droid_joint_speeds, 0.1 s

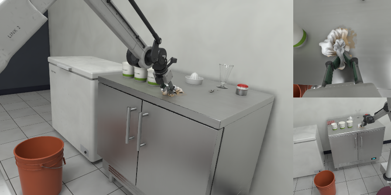R joints -8 46 125 0 52 1, 932 127 886, 61 8 -79, 13 -99 0, 4. Torso joints 230. Base. Camera 77 -548 1179, 68 67 -29, 72 -69 8

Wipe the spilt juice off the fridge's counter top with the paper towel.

[0.11, 0.13, -0.12, 0.09, 0.00, -0.14, 0.95, 0.000, 0.000, 0.000, 0.00]
